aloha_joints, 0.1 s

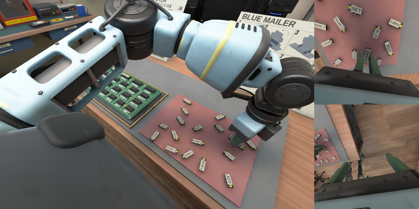R joints 152 57 -86 102 -65 115 -128, 436 -317 283, 0 0 -100, 0 -100 0, 110. L joints 135 10 -105 91 105 -78 147, 488 -8 53, 0 0 -100, 94 -35 0, 15. Torso joints 368. Base. Head 39 46. Camera 190 50 409, 53 44 -73, 63 -77 0
[2.352, 0.174, -1.826, 1.585, 1.833, -1.365, 2.568, 0.14, 2.647, 0.993, -1.502, 1.786, -1.128, 2.010, -2.236, 1.00, 0.368, 0.000, 0.000, 0.000, 0.686, 0.811]

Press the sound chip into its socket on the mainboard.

[2.370, 0.249, -1.796, 1.632, 1.837, -1.405, 2.390, 0.07, 2.648, 0.991, -1.503, 1.786, -1.128, 2.010, -2.235, 1.00, 0.368, 0.000, 0.000, 0.000, 0.684, 0.811]
